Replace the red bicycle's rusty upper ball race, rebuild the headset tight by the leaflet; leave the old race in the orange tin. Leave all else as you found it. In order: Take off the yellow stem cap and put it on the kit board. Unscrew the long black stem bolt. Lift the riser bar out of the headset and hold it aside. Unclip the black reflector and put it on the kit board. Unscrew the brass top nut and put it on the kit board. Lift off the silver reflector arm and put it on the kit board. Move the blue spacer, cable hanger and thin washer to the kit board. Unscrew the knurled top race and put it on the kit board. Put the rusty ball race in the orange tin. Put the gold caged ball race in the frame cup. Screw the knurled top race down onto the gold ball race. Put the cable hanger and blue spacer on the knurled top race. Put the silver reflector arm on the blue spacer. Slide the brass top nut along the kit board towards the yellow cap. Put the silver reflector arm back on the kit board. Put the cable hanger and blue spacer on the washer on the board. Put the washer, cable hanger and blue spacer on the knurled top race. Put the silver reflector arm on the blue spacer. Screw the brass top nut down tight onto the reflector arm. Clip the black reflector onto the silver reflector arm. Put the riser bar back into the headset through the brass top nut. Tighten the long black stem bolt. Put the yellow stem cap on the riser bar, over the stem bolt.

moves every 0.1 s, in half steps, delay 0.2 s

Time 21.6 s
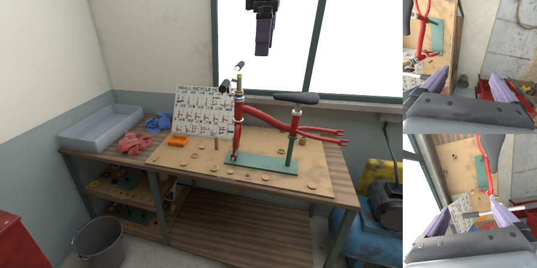C530 R569523498500600500467500406094e639433489 L536523390500600500467500406094e522406332

hold
B500499502
B501498506
B503497511
B504495516
B505492522
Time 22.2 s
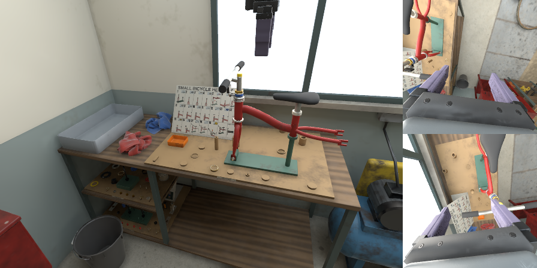C530 R567523498500600500469500405094e636433491 L535523390500600500469500405094e522406331

B506490528
B507489534
B509488538
B510486543
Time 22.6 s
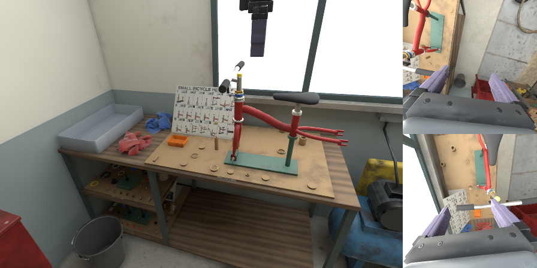C530 R553523499500600500477500403094e623433498 L531523389500600500477500403094e522406329

B511484548
B512483553
B513482557
B514480561
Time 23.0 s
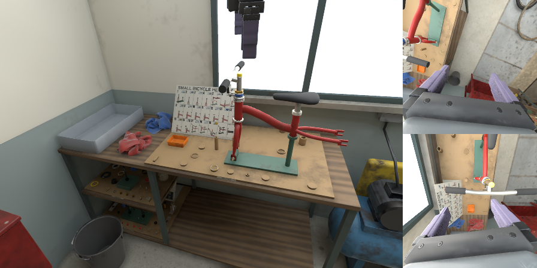C530 R530523498500600500491500400094e599433507 L523523385500600500491500400094e524406325

B515479565
B516478568
B517477571
B517476574
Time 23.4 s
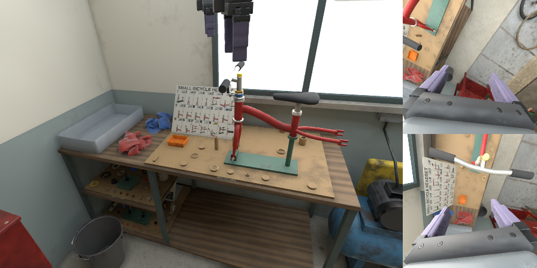C530 R499523491500600500511500401094e565433513 L515523379500600500511500401094e527406320

B518476577
B519475579
B519474581
B519474583
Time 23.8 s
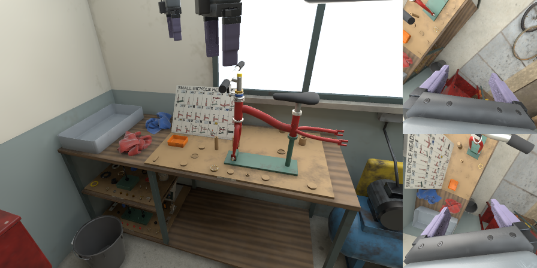C530 R465523475500600500534500406094e524433512 L506523370500600500534500406094e532406315

B520473584
B521473585
B520473585
B520473585
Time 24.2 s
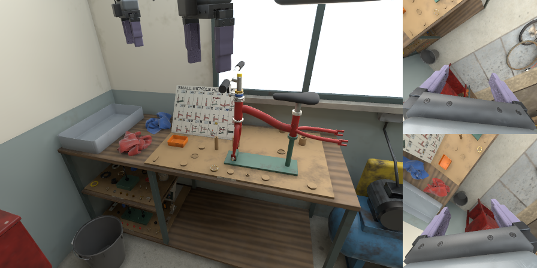C530 R432523449500600500557500418094e481433499 L499523358500600500556500417094e538406311

B520473585
B520473584
B520474582
B519474581
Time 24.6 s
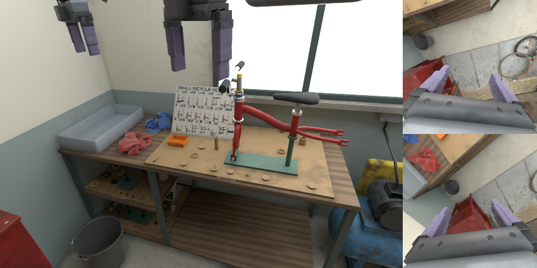C530 R408523414500600500576500435094e441433476 L496523344500600500576500435094e545406309

B519475579
B518476577
B517476574
B517477572
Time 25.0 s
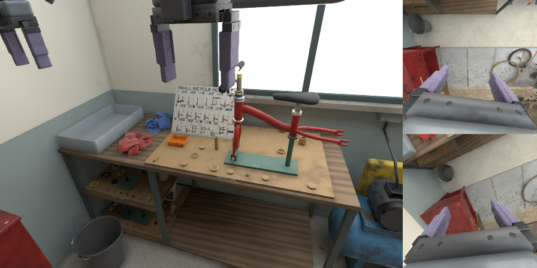C530 R394523377500600500589500455094e411433445 L496523330500600500589500455094e553406309

B516478569
B515479565
B514480561
B513482557
